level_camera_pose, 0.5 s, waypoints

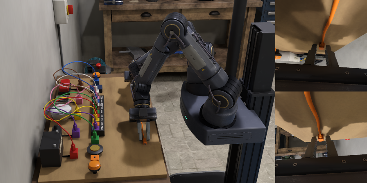R -16 877 1713, -7 65 76, -100 0 -9, 21. L 30 876 1201, 7 65 -76, 100 0 9, 21. Camera 913, 0 48 88, 100 0 0
R496719678493565576400500491021 L507719550507565424600500509021

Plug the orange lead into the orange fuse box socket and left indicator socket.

R496719678493565576400500491000 L508719550507565424600500509000
